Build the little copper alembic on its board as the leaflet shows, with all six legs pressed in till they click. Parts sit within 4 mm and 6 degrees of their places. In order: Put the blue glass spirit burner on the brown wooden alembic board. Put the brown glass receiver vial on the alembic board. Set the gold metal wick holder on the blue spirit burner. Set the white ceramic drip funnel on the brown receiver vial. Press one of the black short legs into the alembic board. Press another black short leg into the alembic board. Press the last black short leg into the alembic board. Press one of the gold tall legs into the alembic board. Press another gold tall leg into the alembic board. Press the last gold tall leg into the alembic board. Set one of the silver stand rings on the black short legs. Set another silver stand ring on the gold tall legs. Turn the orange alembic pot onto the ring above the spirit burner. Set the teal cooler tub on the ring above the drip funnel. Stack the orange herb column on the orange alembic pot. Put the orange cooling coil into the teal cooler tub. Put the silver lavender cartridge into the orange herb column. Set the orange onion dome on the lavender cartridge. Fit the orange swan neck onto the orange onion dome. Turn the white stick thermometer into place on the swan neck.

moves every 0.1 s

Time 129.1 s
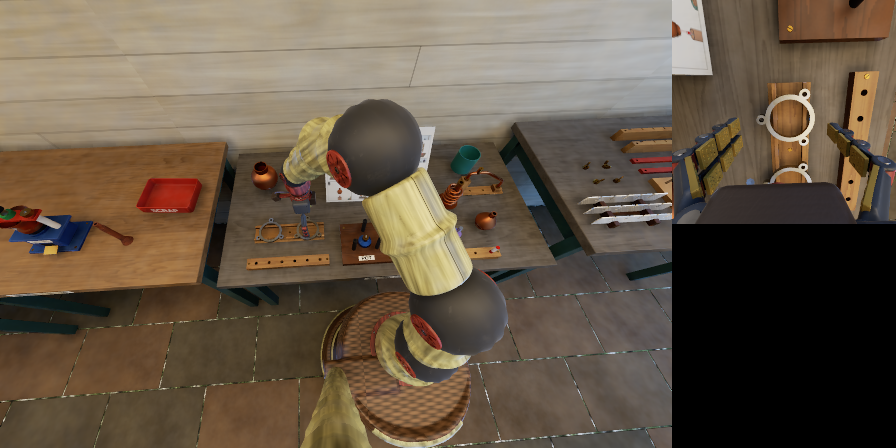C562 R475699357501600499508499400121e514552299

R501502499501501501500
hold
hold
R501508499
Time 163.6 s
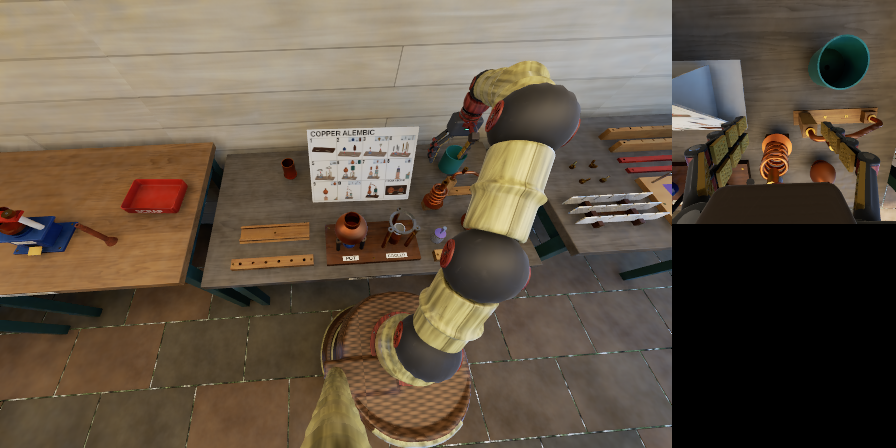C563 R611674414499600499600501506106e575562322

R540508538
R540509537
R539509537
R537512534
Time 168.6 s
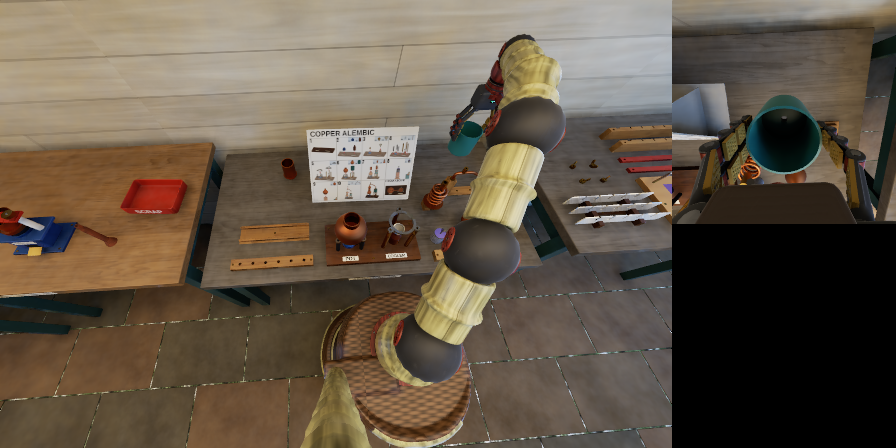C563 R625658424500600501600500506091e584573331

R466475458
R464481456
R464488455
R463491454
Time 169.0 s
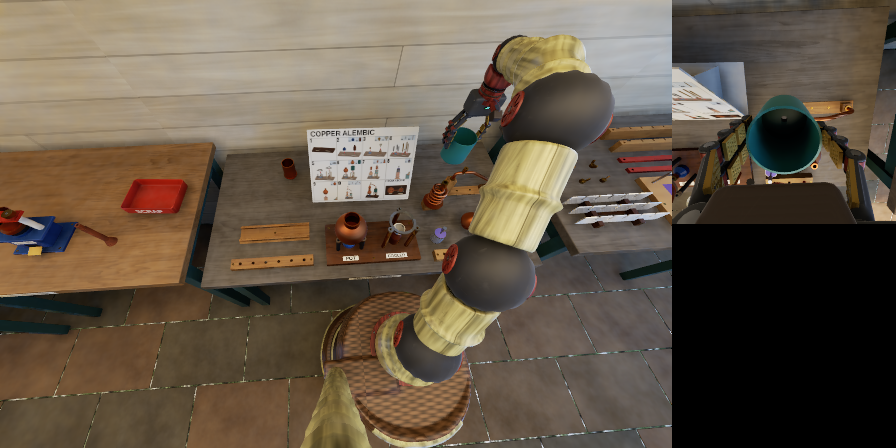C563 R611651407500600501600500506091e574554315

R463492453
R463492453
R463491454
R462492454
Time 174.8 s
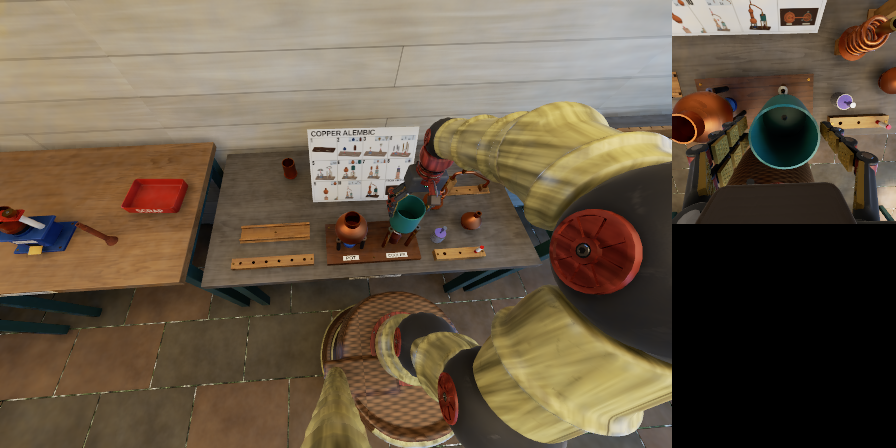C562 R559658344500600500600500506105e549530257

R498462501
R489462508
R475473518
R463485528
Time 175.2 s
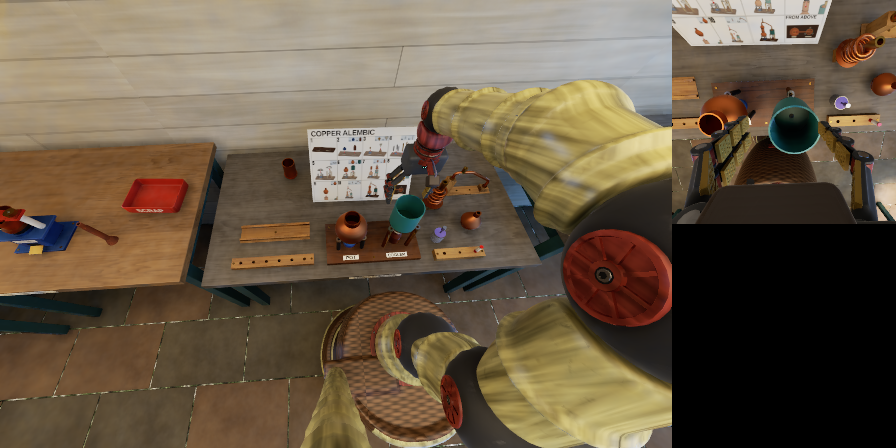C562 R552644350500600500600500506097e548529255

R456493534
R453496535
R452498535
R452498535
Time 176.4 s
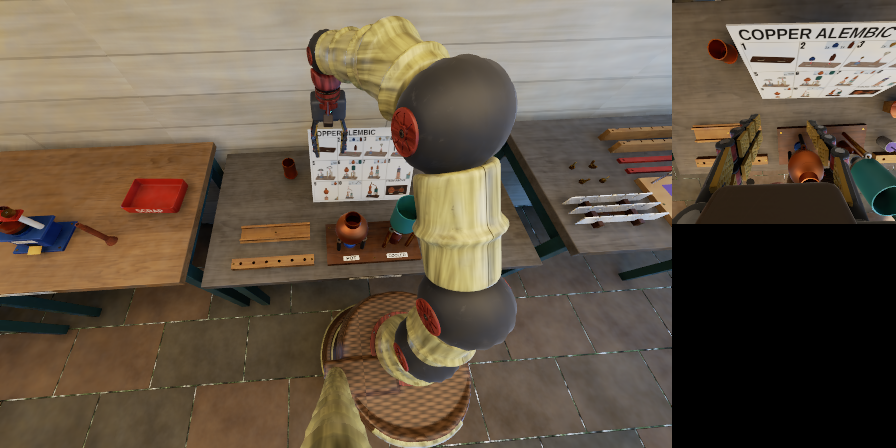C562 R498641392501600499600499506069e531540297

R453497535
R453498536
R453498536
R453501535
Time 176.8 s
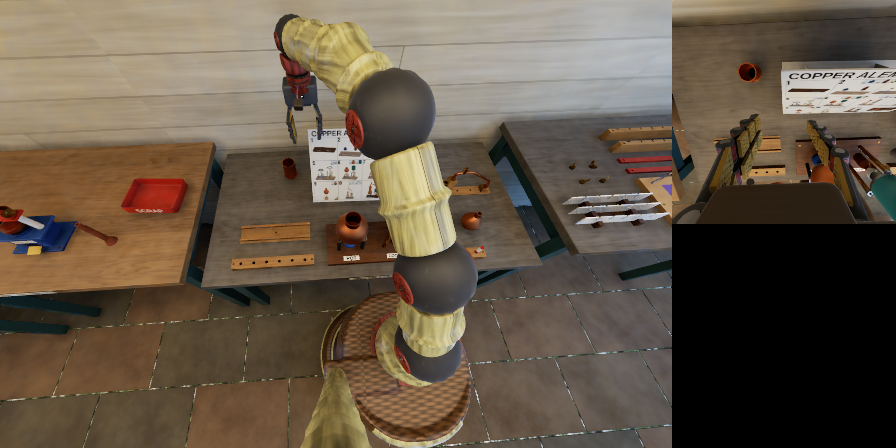C563 R476640409501600499600499506069e520551312

R454505535
R456513533
R459523531
R465535526
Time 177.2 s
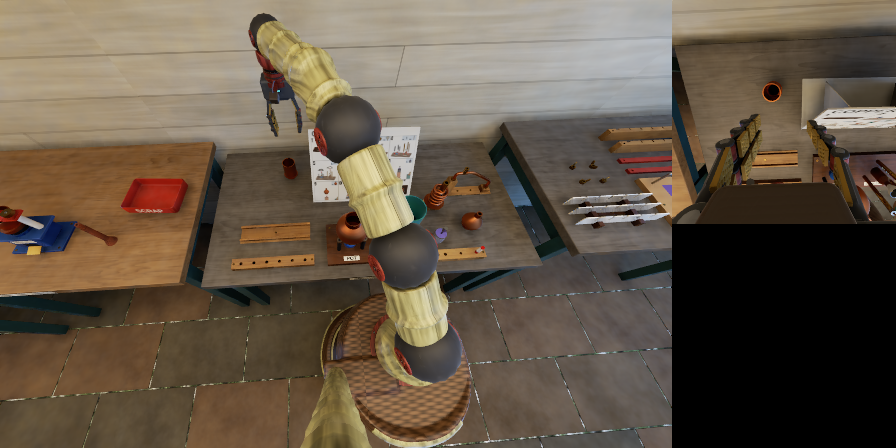C563 R459647422501600499600499506069e508569327

R473545521
R482552514
R490556508
R496556503
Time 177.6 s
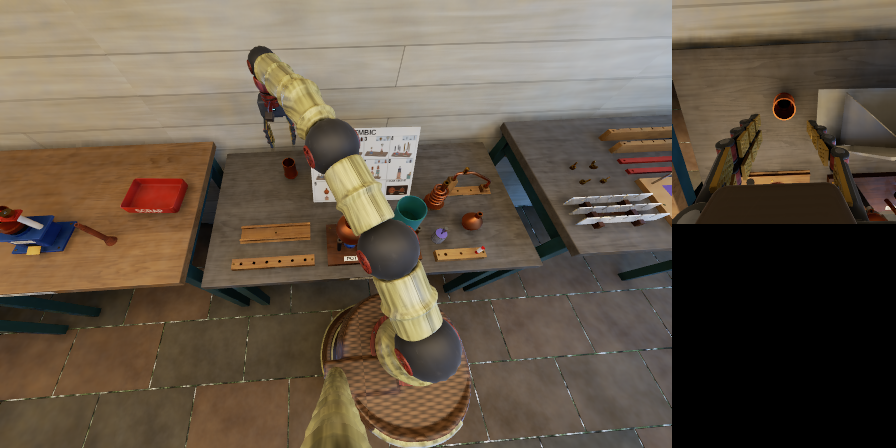C563 R451669428501600499600499506069e501586335

R500554500
R501546499
R502533499
R502519499501500501500
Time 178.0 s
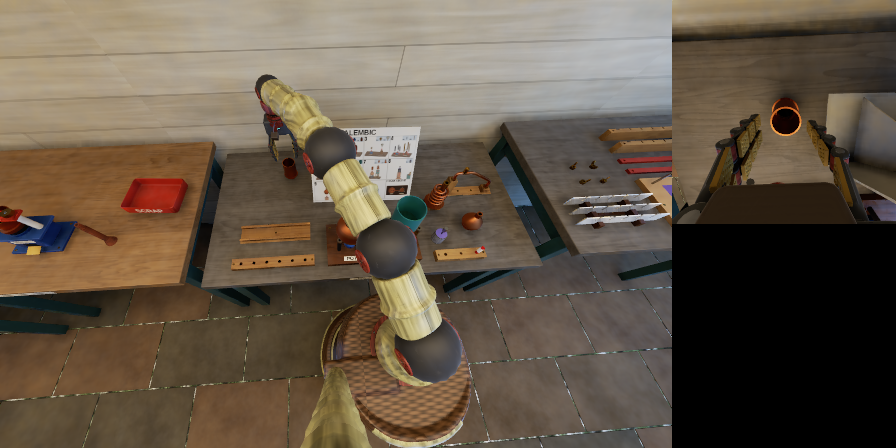C563 R451686428500600499600500506069e500593337

R502507499
hold
hold
R501499498
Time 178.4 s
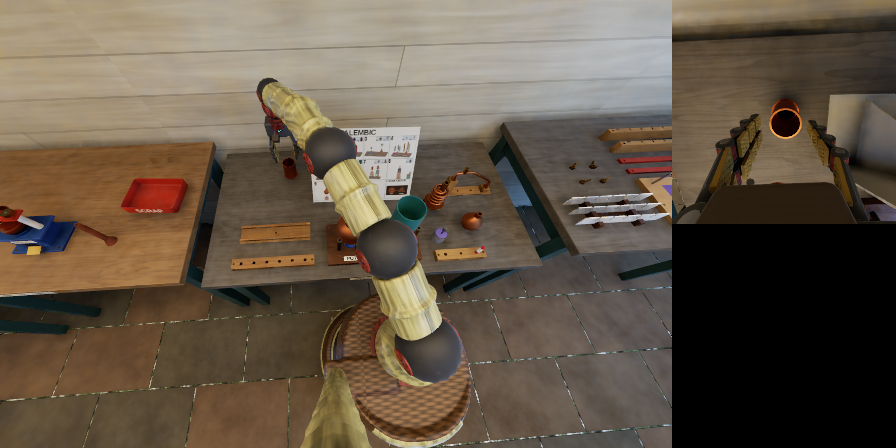C563 R451687428500600500600500506069e500593337

R501500498
R502507498
R503515499
R503524499
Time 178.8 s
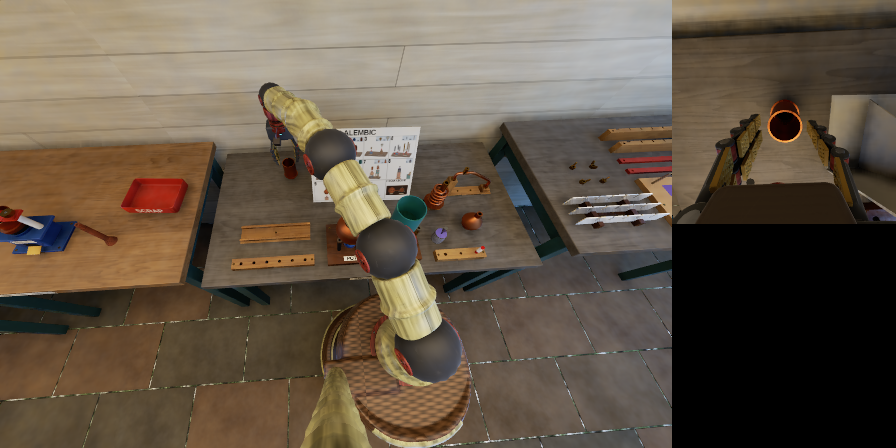C563 R452692428500600500600500506069e500594338

R502525499
R501521498
R501513498
R501506498
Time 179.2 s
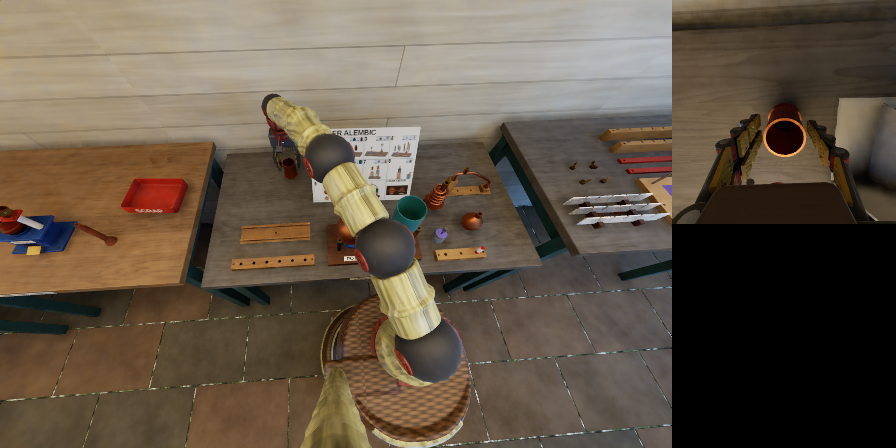C563 R452700428500600500600500506069e500598339

hold
hold
R501498499500500500480
hold
hold
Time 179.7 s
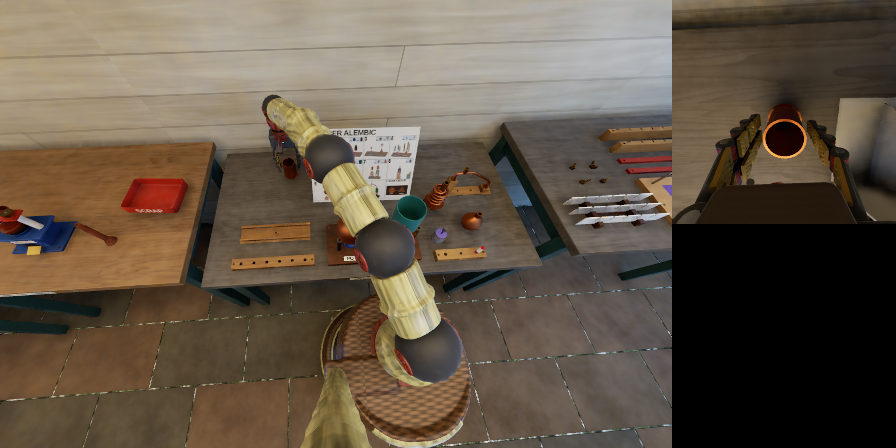C563 R452701428500600500600500506068e499599339

hold
hold
hold
hold
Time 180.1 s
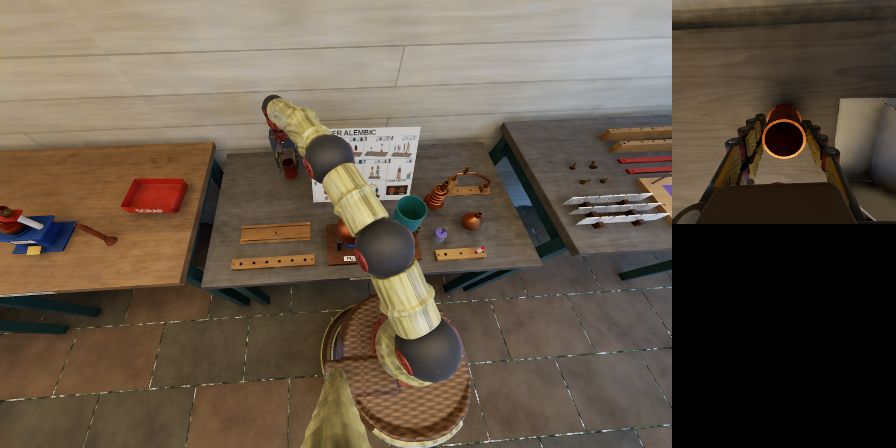C563 R452701428500600500600500506054e499599339

R502497498500500500494
R502496498
R502487497
R503476493
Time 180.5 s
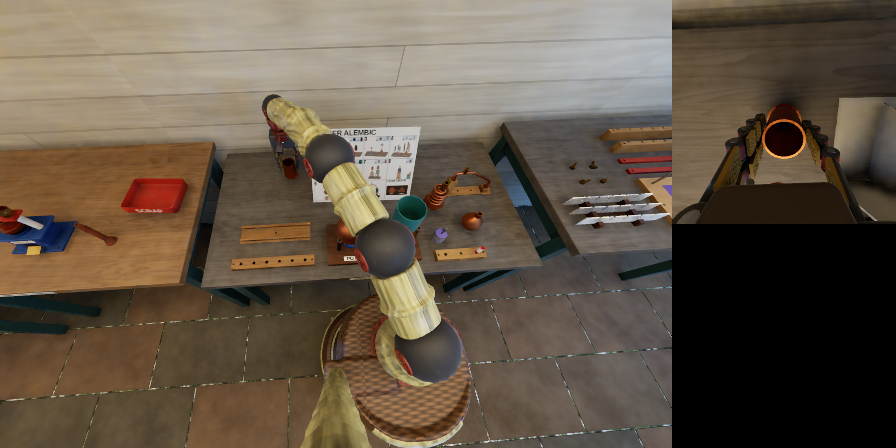C563 R452700427500600500600500506054e500598338

R508466480
R514463466
R518464456
R520468452
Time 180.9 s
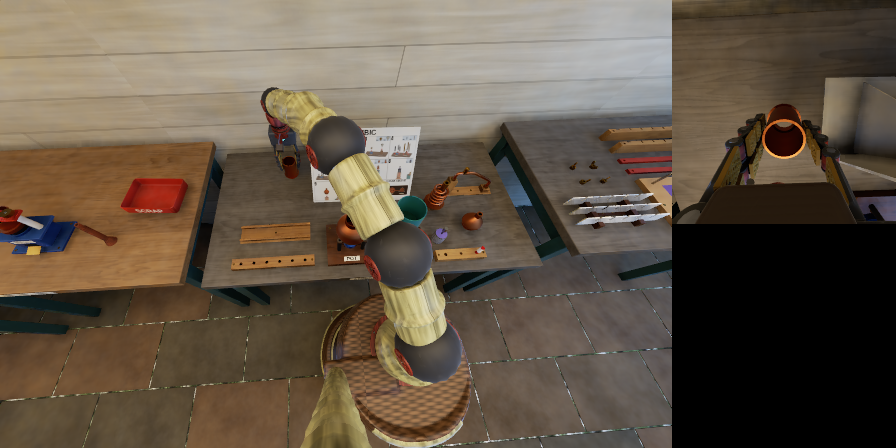C563 R456687416499600501600500506054e504578329

R521472451
R521472452499500500500
R522471453
R523470453
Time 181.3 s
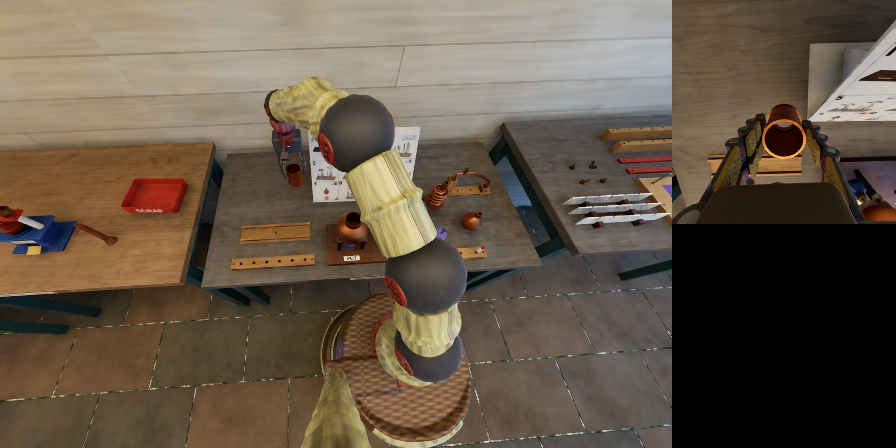C563 R464676397499600501600501506054e511559313

R525470454
R527470455
R530471457
R532471459
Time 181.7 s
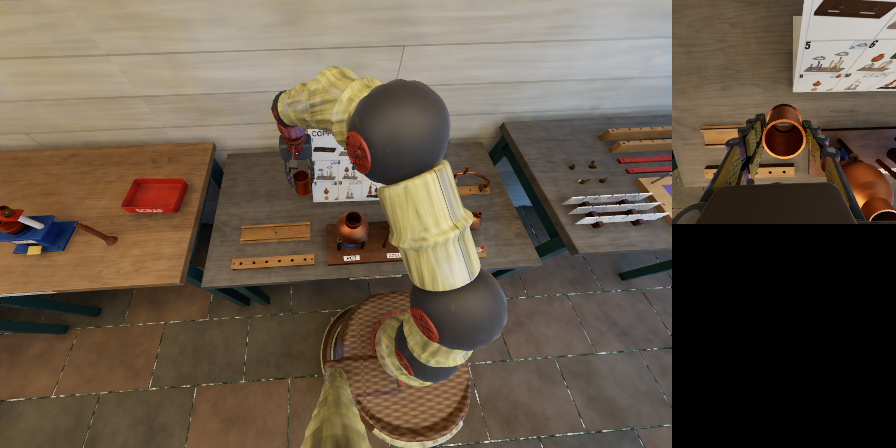C562 R474665379499600501600501506054e521545297

R534471460
R536470462
R538470464
R540470466
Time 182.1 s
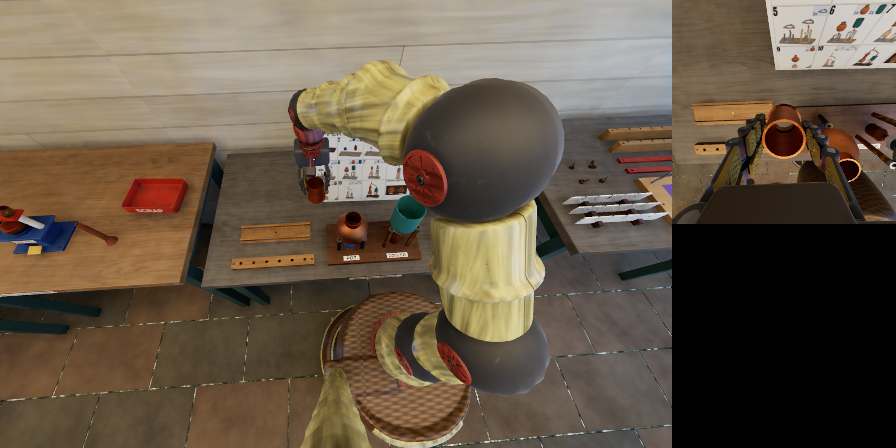C562 R488654364499600501600501506054e532536280

R542471467
R543472468
R543474468
R542479469
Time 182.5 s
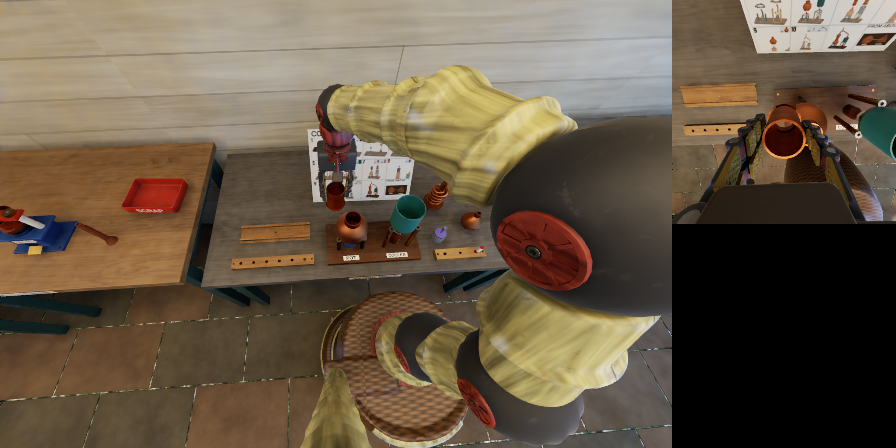C562 R502645352498600501600501506054e542530262

R536491473
R528503479
R517511489
R508513496
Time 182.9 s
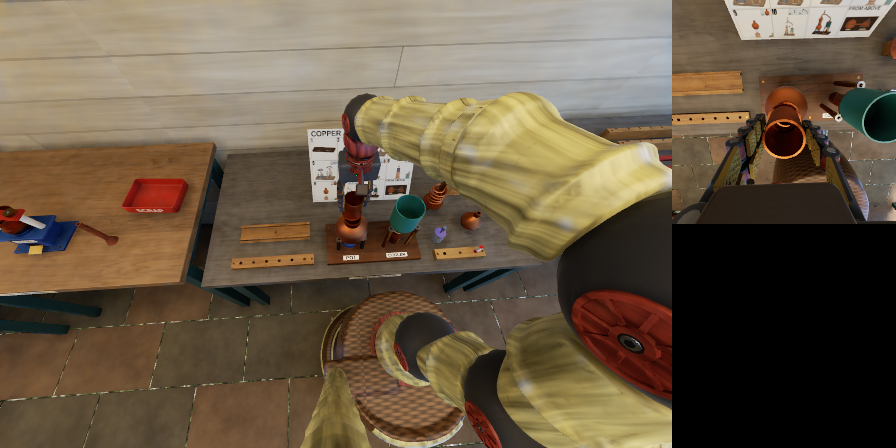C562 R515644342499600500600501506054e547529253

R502508499
hold
hold
hold
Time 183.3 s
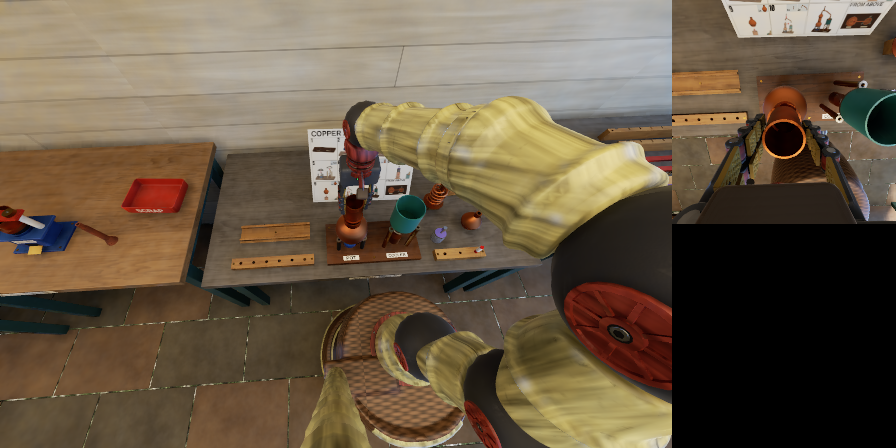C562 R516646341499600500600501506054e547530253

hold
hold
hold
R502498499
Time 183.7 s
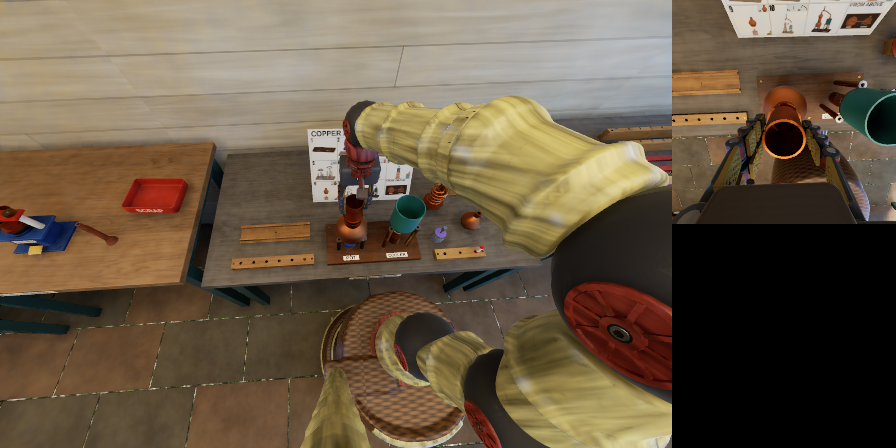C562 R516646342499600500600501506054e546530253

hold
hold
hold
R501499499
R502501499
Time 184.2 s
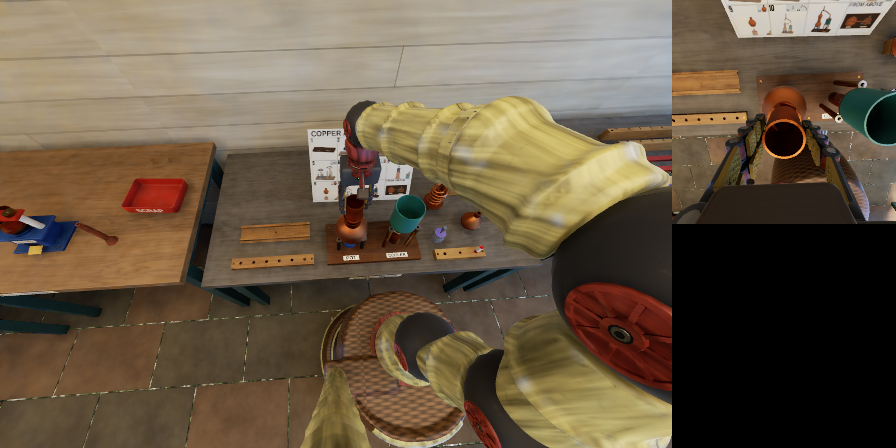C562 R516646342499600500600501506054e547530253

R502502499
R502502499
R501502499
R501502499
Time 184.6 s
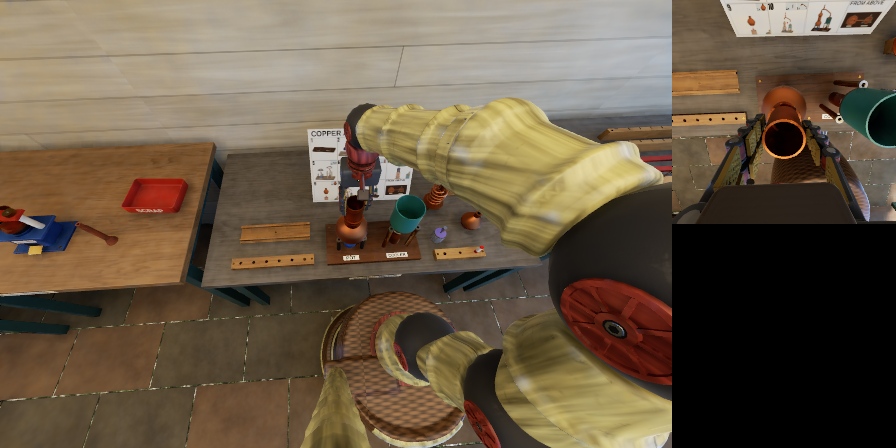C562 R516648342499600500600501506054e546530254

R501502499
R501502499
R501502499
R501503499
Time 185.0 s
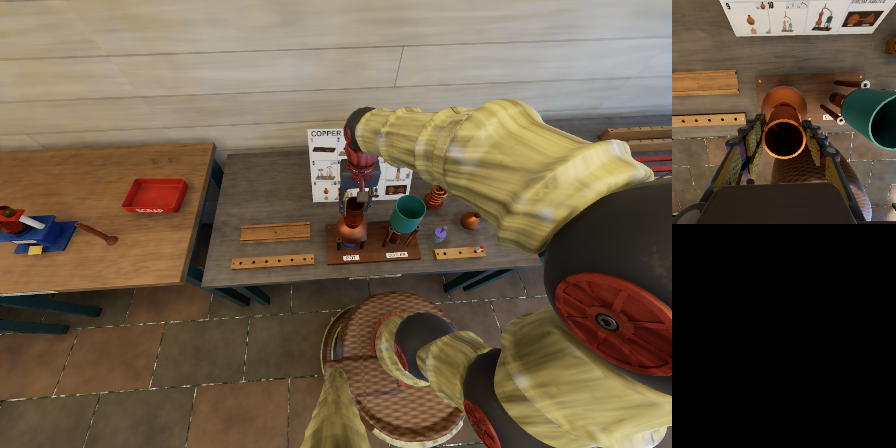C562 R516650342499600500600501506054e546530254

R501504499
R501504499
R501504499
hold
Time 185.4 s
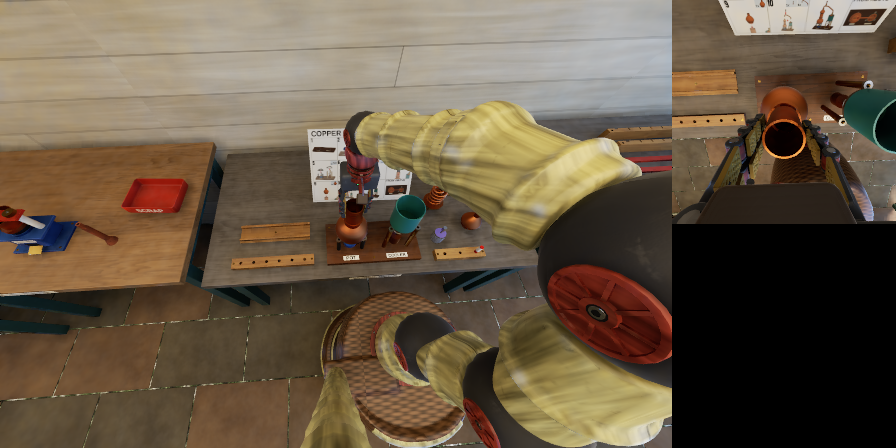C562 R516652342499600500600501506054e546530255

R501498499
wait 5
R502498499500500500513
hold
hold
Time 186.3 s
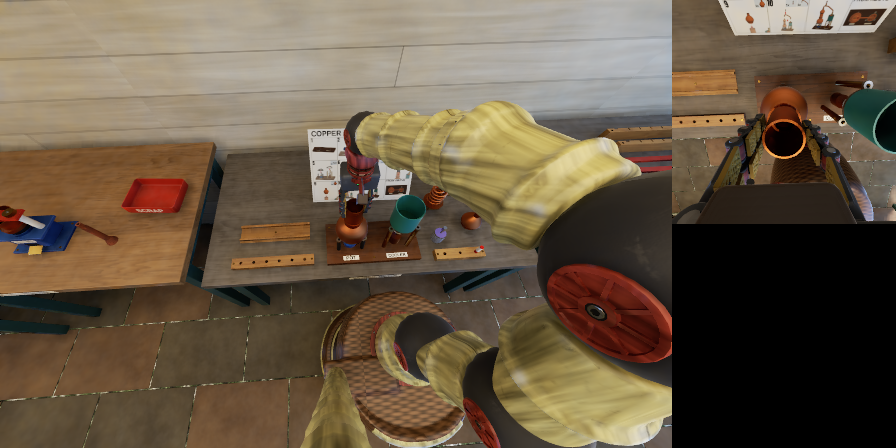C562 R516652342499600500600501506056e546530255

hold
R501499499
hold
hold
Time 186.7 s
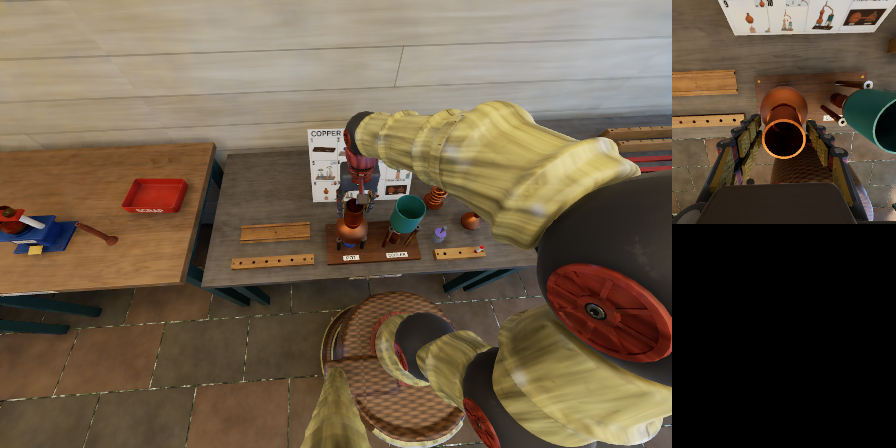C562 R516652342499600500600501506067e546530255

R501492498
R501482498500500500470
R503470500
R505462501
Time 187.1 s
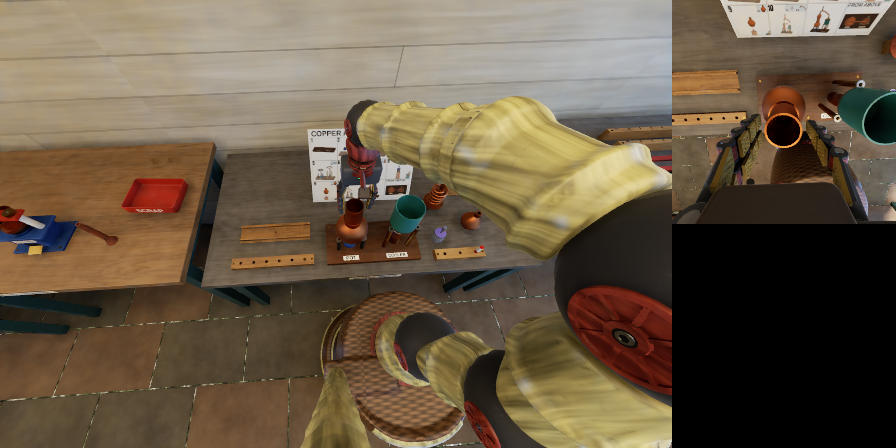C562 R517644342500600500600500506067e547530253

R516464507
R530473514
R543488521
R550499524
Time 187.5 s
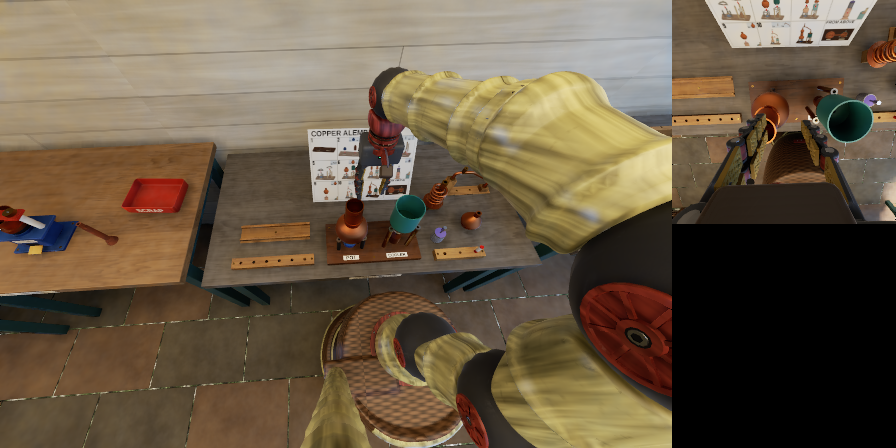C562 R527635347499600500600501506052e548529251

R553508525
R553511525
R553513525
R553513525
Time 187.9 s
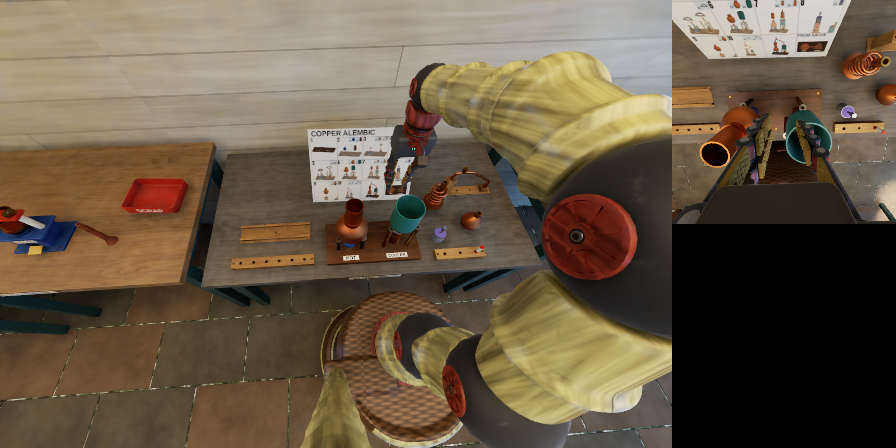C562 R547639357498600499600502506037e548529261

R553514525
R553514524
R553514524
R552514525
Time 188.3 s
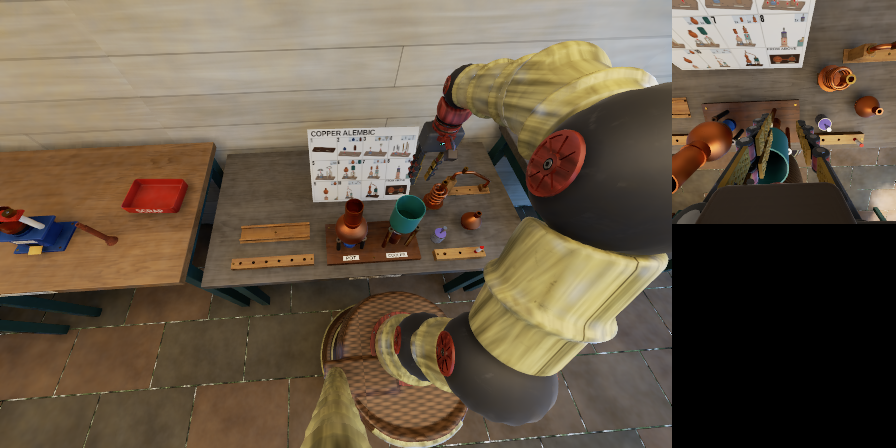C562 R568645367498600499600502506037e552532273

R552515525
R552516525
R551518525
R549521524501499498500
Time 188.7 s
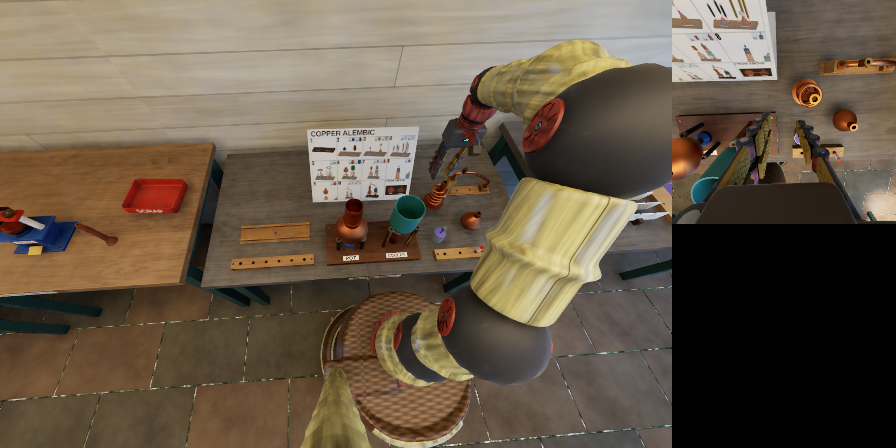C562 R591653378498600499600502506037e560537287

R544526521
R537530517
R524530512
R512525506
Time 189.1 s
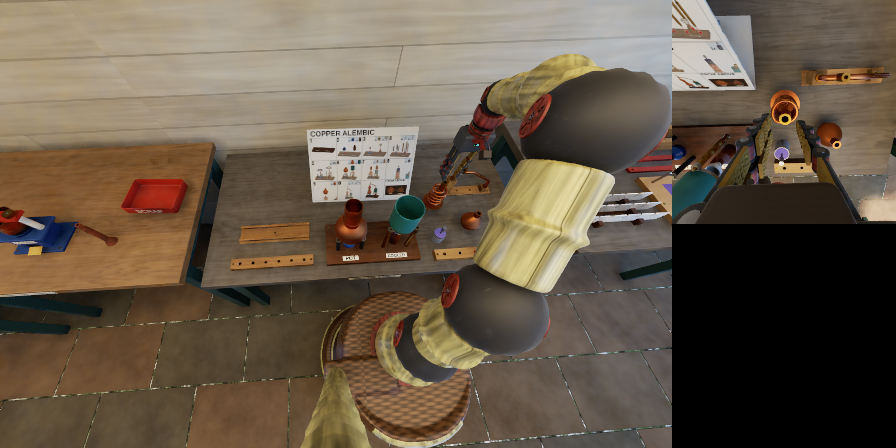C562 R604663384499600500600501507037e568544298

R504516501
hold
hold
hold
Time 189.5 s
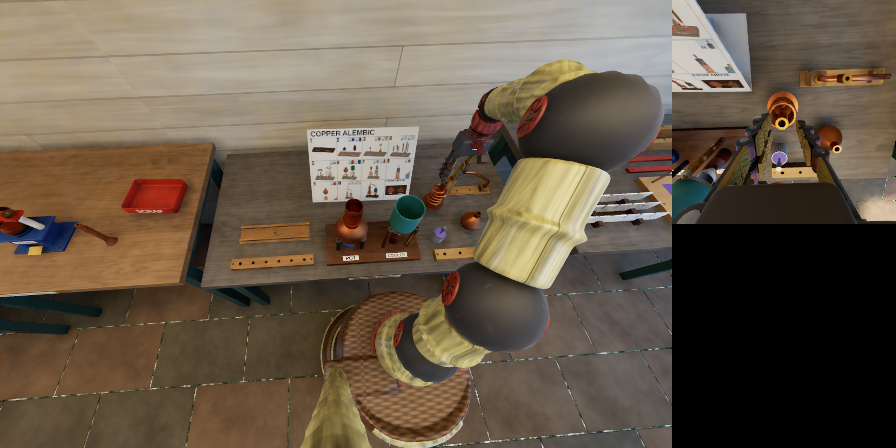C562 R605667385500600500600500507037e569546301

hold
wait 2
R497498499
hold
hold
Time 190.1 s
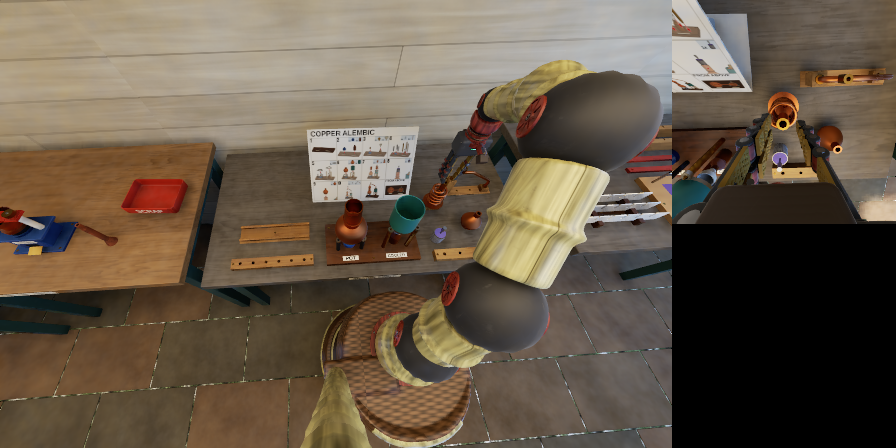C562 R605667385500600500600500507037e569546300

hold
R499507499
R498515498
R497521498
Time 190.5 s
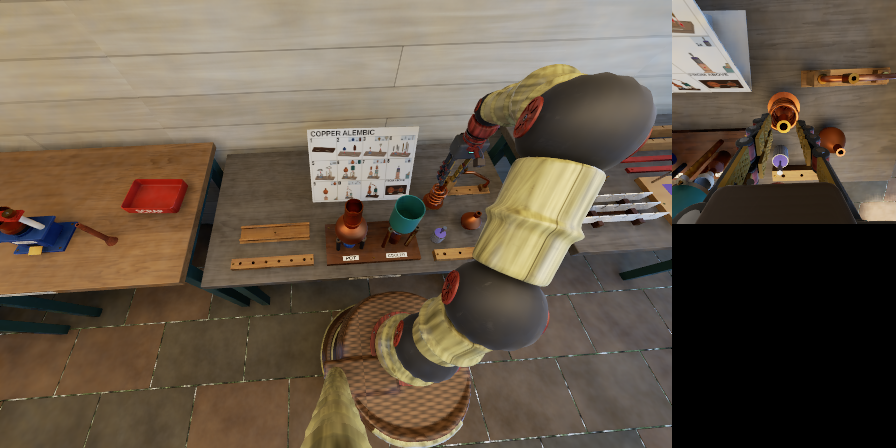C562 R604671385500600500600500507037e569547302

R498520499
R499517498
R499512499
R499505499
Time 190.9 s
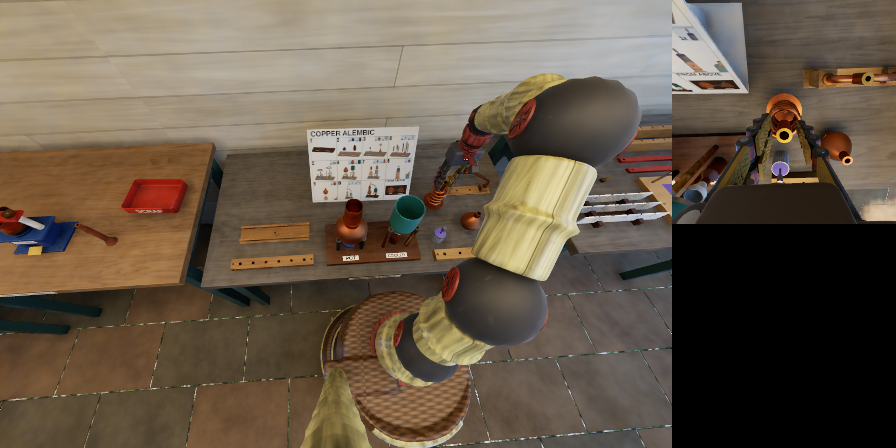C562 R604679385500600500600500507037e570549304

hold
hold
R500498499500500500478
hold
hold
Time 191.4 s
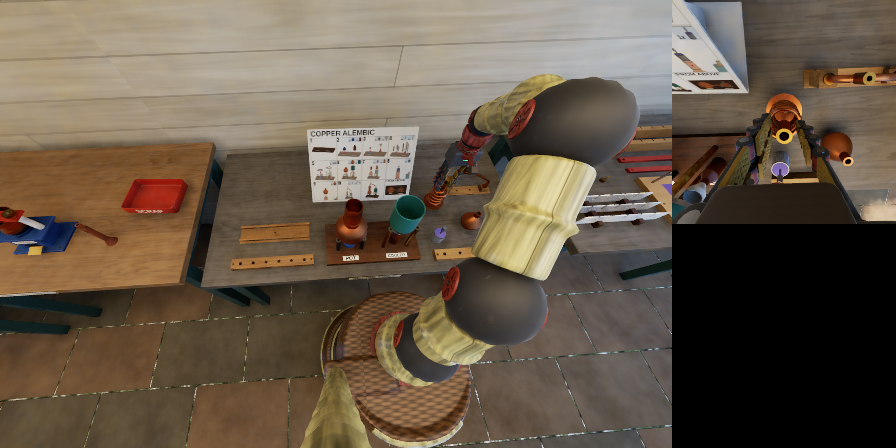C562 R604679385500600500600500507037e571550305

R499498499
hold
hold
hold
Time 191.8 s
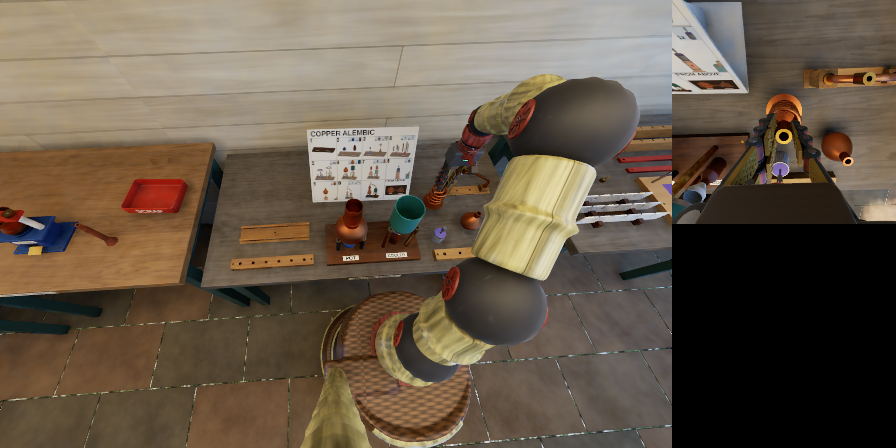C562 R604679385500600500600500507022e571550305

hold
R499497499500500500493
R499490499500500500504
R499482499
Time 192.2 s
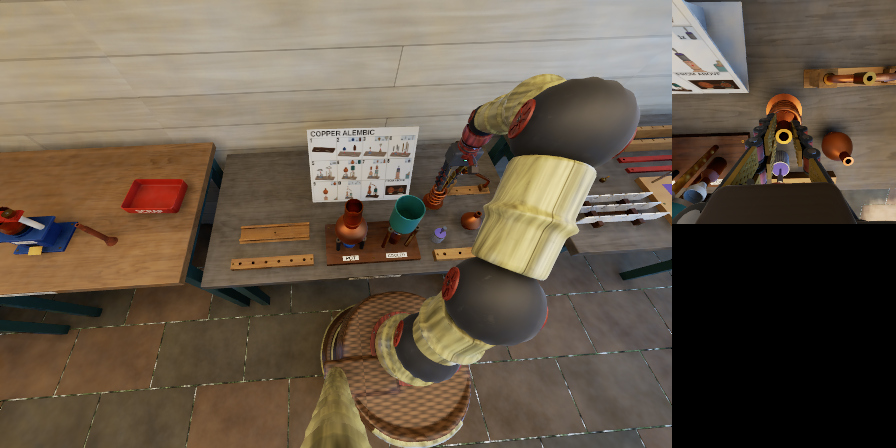C563 R604678384499600500600501507021e570549304

R499477499
R499475499
R499472499
R498467498
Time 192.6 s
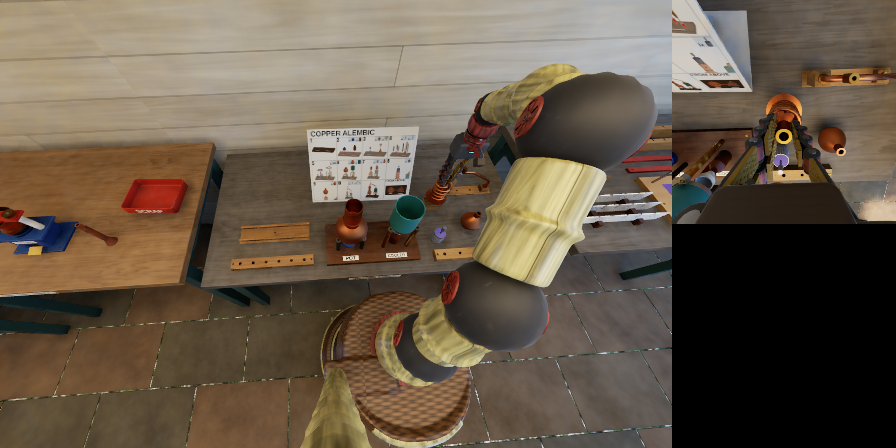C562 R604669384499600500600501507021e569546301

R496457495
R493448493
R488445489
R484446485
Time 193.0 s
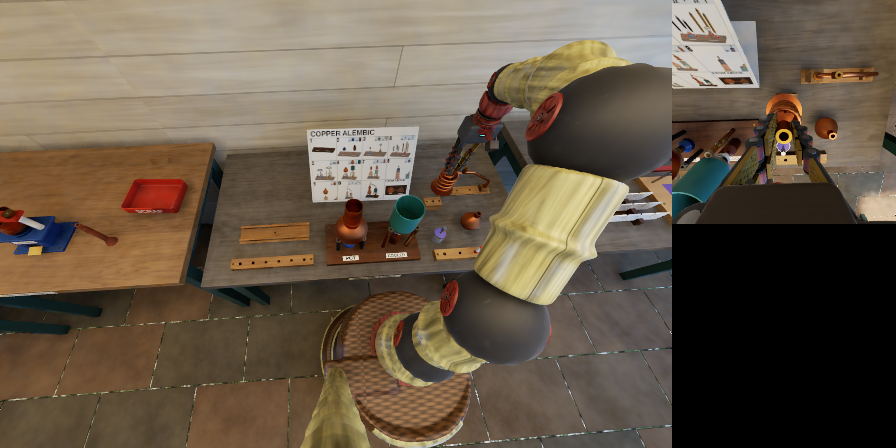C562 R602653383500600500600500507021e565540292

R480449481
R476451478
R473455474
R470458472
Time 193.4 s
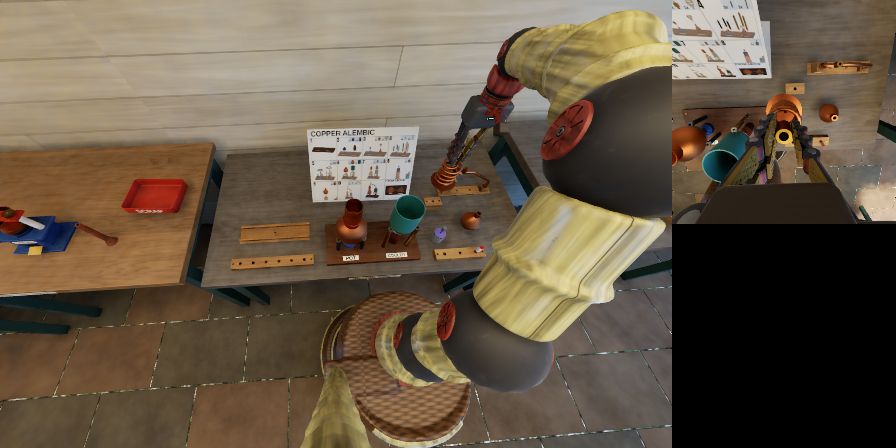C562 R594633375500600500600500507021e558533279

R468462470
R466465469
R465467467
R464468466
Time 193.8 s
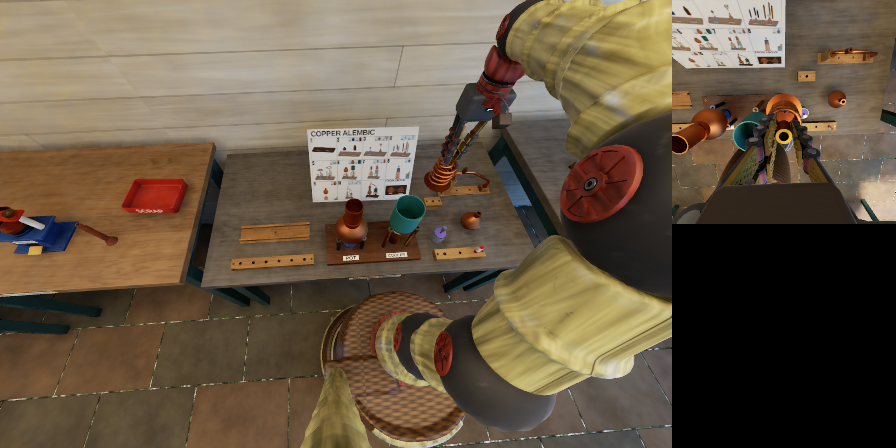C562 R579617362500600500600500507021e551528263

R463473465
R463479465
R466492468
R472506473
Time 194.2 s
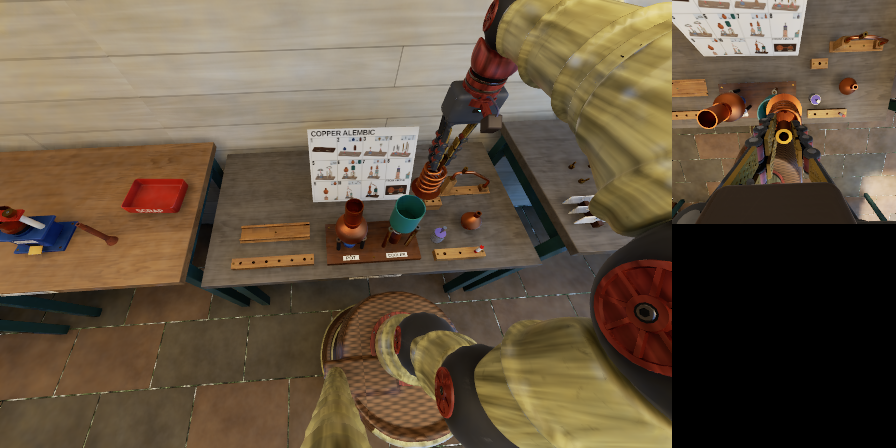C562 R565609349500600501600499507021e547527247

R481520482
R489528490
R496526495
R499518497
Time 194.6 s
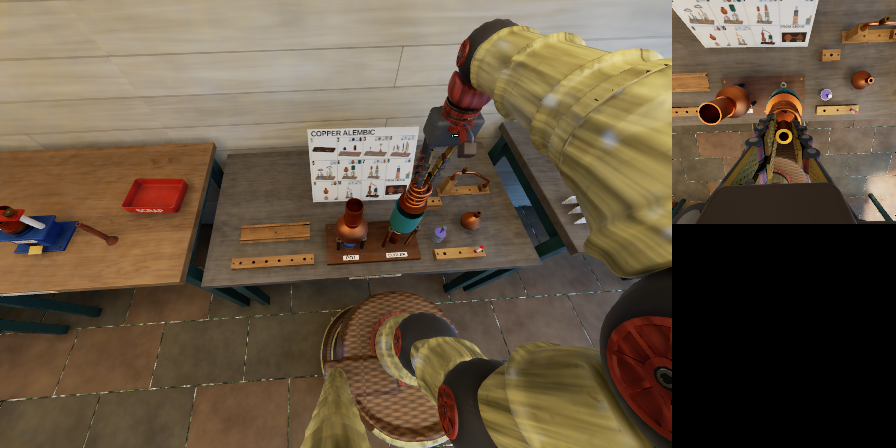C562 R559618345500600500600500507021e547528243

R501507498
hold
R501498499
hold
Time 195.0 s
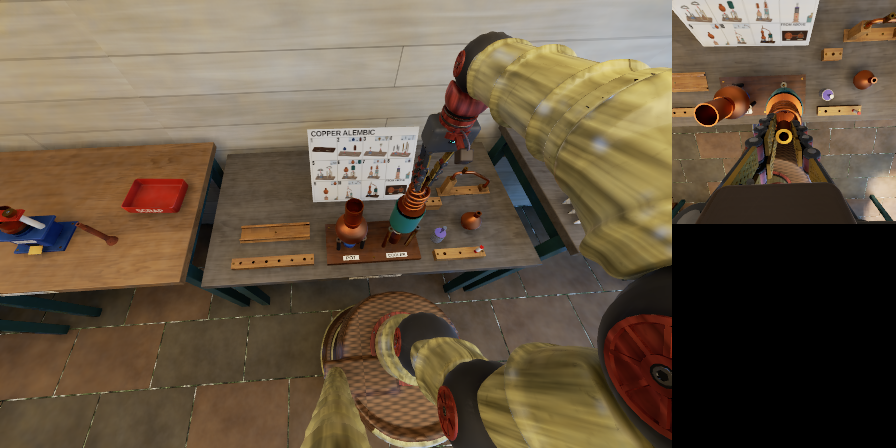C562 R559622344500600500600500507021e547528243

hold
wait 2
R502498498
hold
R502498499
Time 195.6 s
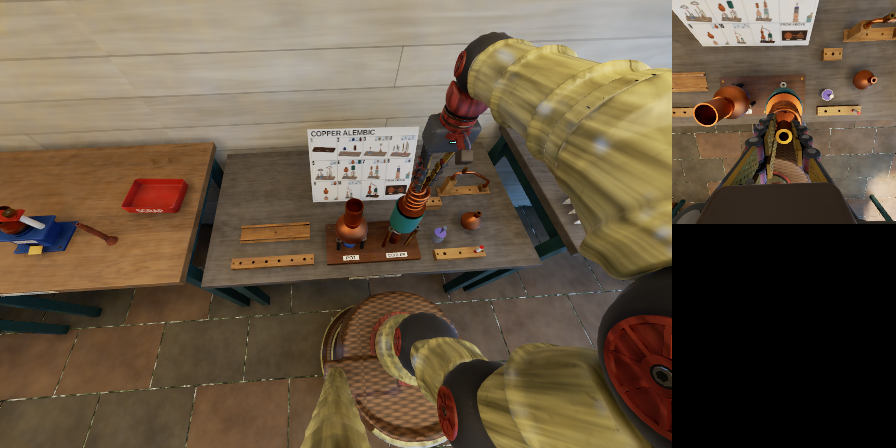C562 R559622344500600500600500507021e547528243

hold
hold
R500499499
R500500500
